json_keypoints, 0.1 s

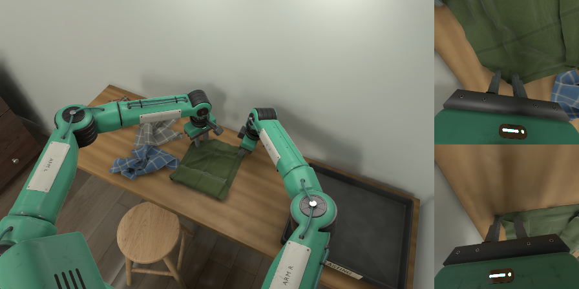R 762 10 16, 0 26 -97, -100 -8 -2, 30. L 725 167 15, 1 0 -100, -89 47 -1, 26. Base. Camera 133 -191 927, 53 26 -80, 44 -90 0
{"right": {"points": [762.0, -21.0, 131.6, 786.9, 12.1, 16.2, 736.9, 8.2, 15.2]}, "left": {"points": [724.6, 167.7, 135.2, 705.0, 178.0, 15.1, 745.6, 156.7, 15.4]}, "base": [0.0, 0.0, 0.000]}

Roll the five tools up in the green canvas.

{"right": {"points": [761.2, -21.2, 127.0, 786.6, 12.0, 11.7, 736.7, 8.1, 10.5]}, "left": {"points": [724.9, 167.8, 134.6, 705.3, 178.2, 14.5, 745.9, 156.8, 14.7]}}
